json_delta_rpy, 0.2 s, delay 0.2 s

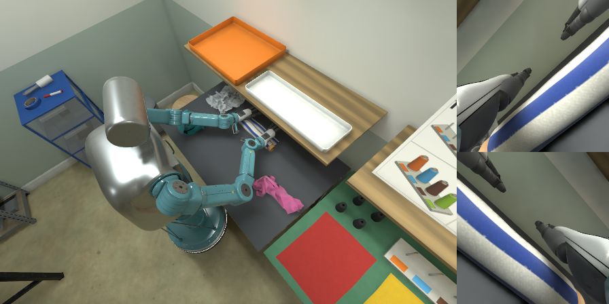R 660 -98 5, 47 0 -88, 88 0 47, 28, tips 53 105 74, 27 143 97, 4 153 102. L 661 92 5, 47 0 -88, -88 1 -47, 29, tips 56 -104 74, 27 -144 97, 4 -153 102. Base. Camera 151 -579 1073, 21 47 -86, 79 -59 -13

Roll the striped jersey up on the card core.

{"right": {"position": {"x": -21.0, "y": 0.4, "z": 0.3}, "rotation": {"roll": 0.2, "pitch": -0.2, "yaw": -0.2}}, "left": {"position": {"x": -20.7, "y": 0.0, "z": 0.6}}}
